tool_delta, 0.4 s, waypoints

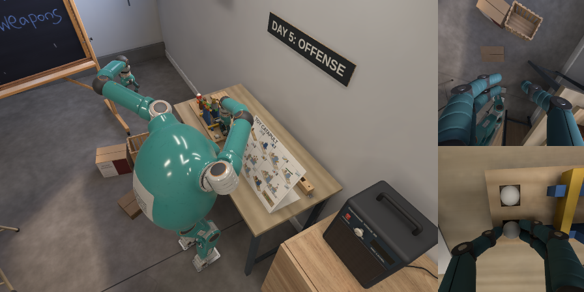R 32 1163 1146, 0 100 0, -44 0 90, 26, tips 0 -23 146, 12 21 147, -12 21 147. L -564 1038 1359, 0 100 -1, 70 0 71, 32, tips 0 25 146, 12 -24 147, -12 -24 147. Base. Camera 1204, 0 75 66, 100 1 0

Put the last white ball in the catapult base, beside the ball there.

R521496470500500500514t500493500i500507500m500507500 L500500500500500500499t500500500i500500500m500499500 B500500500
